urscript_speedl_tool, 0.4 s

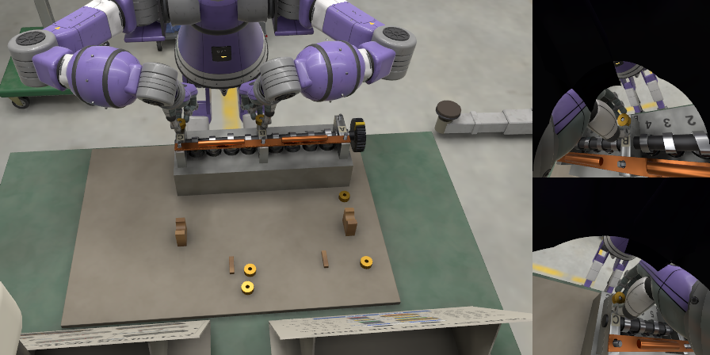R -188 848 893, 0 100 0, 22 0 97, 20, tips 15 30 124, 24 65 125, 6 65 126, -10 40 66. L -2 847 906, 0 100 0, 47 0 -88, 22, tips 15 -30 124, 24 -69 125, 6 -66 125, -10 -40 63. Base. Camera 1001, 1 76 65, 100 -1 0

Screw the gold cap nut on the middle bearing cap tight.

speedl(in_tool([0.000, 0.000, -0.001, 0.01, 0.02, 2.10]), a=5) # right
rq_move(245) # right
set_thumb([0.000, 0.018, -0.005]) # right
set_index([-0.001, -0.012, -0.001]) # right
set_middle([0.000, -0.009, -0.005]) # right
set_ring([0.000, 0.000, -0.012]) # right
speedl(in_tool([0.001, -0.003, 0.001, -0.02, 0.01, -2.08]), a=5) # left
rq_move(186) # left
set_thumb([0.000, 0.005, 0.000]) # left
set_index([0.000, 0.005, 0.000]) # left
set_middle([0.000, -0.003, 0.000]) # left
set_ring([0.000, 0.000, 0.000]) # left
set_base([0.000, 0.000, 0.000])
